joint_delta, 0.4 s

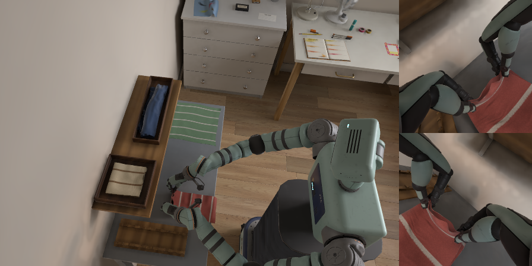R joints 49 18 -30 73 37 -61 52, 649 -58 844, 17 23 -96, 97 14 21, 0, tips 13 33 106, 18 44 106, 1 41 107. L joints 54 18 -37 69 41 -57 52, 652 29 845, 15 -24 -96, -96 20 -20, 0, tips 11 -31 106, 15 -43 106, 2 -40 106. Torso joints 245. Base. Camera 515 457 2111, 3 -55 -83, -99 -11 4

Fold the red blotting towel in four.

R505498499487502503496500t501524491i498485494m503491495 L506497499487509499495500t504478491i501514494m502506496 B500500500
